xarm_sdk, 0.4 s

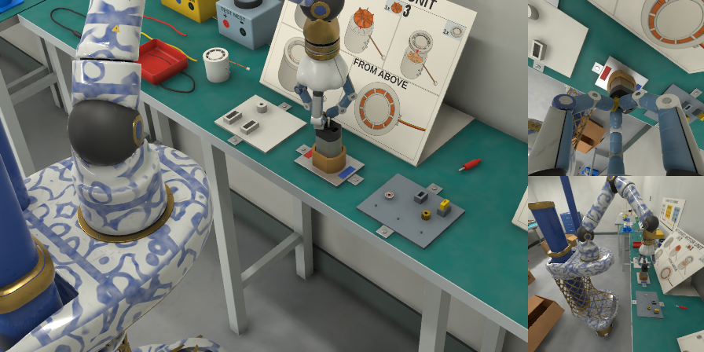R 448 -88 108, 1 3 -100, 1 -100 -3, 10, tips 0 -12 132, 12 7 133, -12 7 133. Base. Camera -404 -877 1031, 49 55 -67, 71 -70 -7
arm.set_servo_cartesian([448.3, -87.9, 108.3, -178.5, -0.7, 0.4])
arm.set_gripper_position(59)
arm.move_thumb(0.0, -11.7, 131.6)
arm.move_index(11.7, 6.5, 132.8)
arm.move_middle(-12.0, 6.9, 132.6)
base.move(0.0, 0.0, 0.0)

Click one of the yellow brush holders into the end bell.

arm.set_servo_cartesian([448.1, -87.4, 102.4, -178.5, -0.7, -0.1])
arm.set_gripper_position(0)
arm.move_thumb(0.0, -6.7, 128.6)
arm.move_index(-1.3, 1.6, 123.8)
arm.move_middle(-0.1, 1.6, 124.6)
base.move(0.2, -0.1, 0.0)
